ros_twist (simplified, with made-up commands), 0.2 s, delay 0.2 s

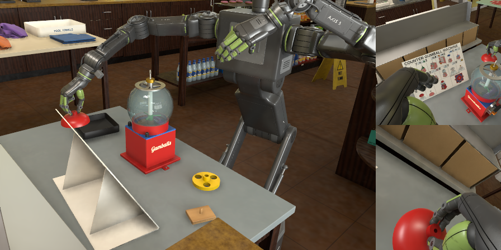R 560 -505 157, -1 -1 -100, 94 -34 0, 15, tips 16 32 124, 25 63 125, 7 61 125, -10 43 55, -22 42 51. L 416 126 490, -22 -46 -86, -90 43 0, 96, tips 15 12 123, 21 -106 124, 4 -106 125, -13 -107 122, -28 -104 102. Base. Camera 1319 616 722, -73 -53 -43, -60 80 5

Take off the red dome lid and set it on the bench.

right_twist: {linear: {x: 0.031, y: -0.072, z: -0.165}, angular: {x: -0.04, y: -0.04, z: -0.03}}
right_gripper: {position: 0.000}
right_thumb: {thumb_x: 0.000, thumb_y: 0.000, thumb_z: 0.000}
right_index: {index_x: 0.000, index_y: 0.000, index_z: 0.000}
right_middle: {middle_x: 0.000, middle_y: 0.000, middle_z: 0.000}
right_ring: {ring_x: 0.000, ring_y: 0.000, ring_z: 0.000}
right_little: {little_x: 0.000, little_y: 0.000, little_z: 0.000}
left_twist: {linear: {x: 0.001, y: -0.002, z: 0.000}, angular: {x: 0.00, y: 0.00, z: 0.00}}
left_gripper: {position: 0.096}
left_thumb: {thumb_x: 0.000, thumb_y: 0.000, thumb_z: 0.000}
left_index: {index_x: 0.000, index_y: 0.000, index_z: 0.000}
left_middle: {middle_x: 0.000, middle_y: 0.000, middle_z: 0.000}
left_ring: {ring_x: 0.000, ring_y: 0.000, ring_z: 0.000}
left_little: {little_x: 0.000, little_y: 0.000, little_z: 0.000}
cmd_vel: {linear: {x: 0.000, y: 0.000}, angular: {z: 0.00}}
